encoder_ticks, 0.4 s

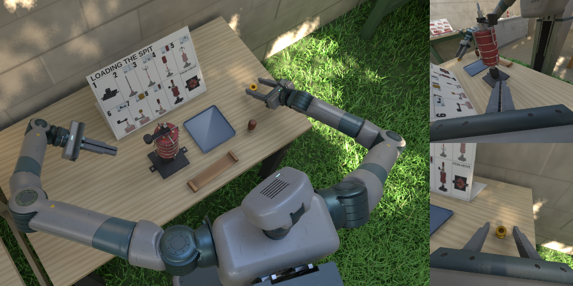R joints 38 50 -57 103 -144 34 27, 710 -235 757, 71 40 -58, 49 -87 0, 66. L joints 80 62 -106 71 -25 88 -117, 524 373 859, -30 -84 -46, -94 34 0, 4. Torso joints 653. Base. Camera -117 276 2338, 36 -16 -92, -27 -96 6
2476,2622,1399,3221,411,2439,2352,66,2959,2757,841,2861,1759,3045,713,4,653,0,0,2048

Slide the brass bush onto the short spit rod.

2462,2598,1406,3191,388,2423,2350,66,2959,2757,841,2861,1759,3044,713,7,653,0,0,2048
